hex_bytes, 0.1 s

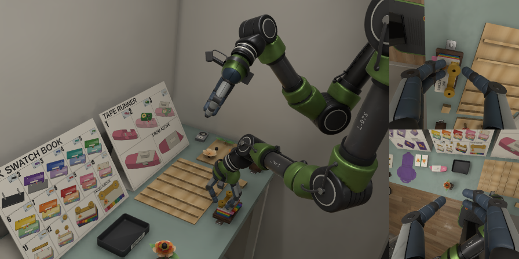R 79 405 900, -42 90 -13, 16 22 96, 31, tips 0 -24 145, 12 24 147, -12 23 147. L 166 795 1036, 1 100 0, -92 1 39, 30, tips 0 23 145, 12 -23 146, -12 -23 146. Base. Camera 1675, 4 46 89, 100 -9 0

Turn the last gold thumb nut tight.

800800800800800800C128008008008008008008008008007FF8088008077F4551C0D800800800800800800800800800800800800
